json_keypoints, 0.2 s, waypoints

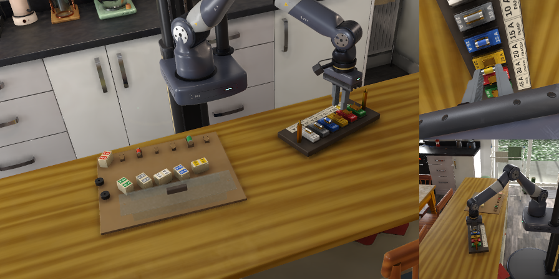R 523 336 91, 0 -1 -100, -96 -26 0, 23. Base. Camera 1523 -341 823, -79 20 -58, 30 95 -9
{"arm": {"points": [522.9, 336.3, 211.2, 543.8, 341.2, 91.2, 502.4, 329.9, 91.2]}, "base": [0.0, 0.0, 0.000]}

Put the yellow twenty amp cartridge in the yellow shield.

{"arm": {"points": [522.3, 336.6, 208.0, 532.4, 338.8, 88.1, 513.1, 333.5, 88.0]}}
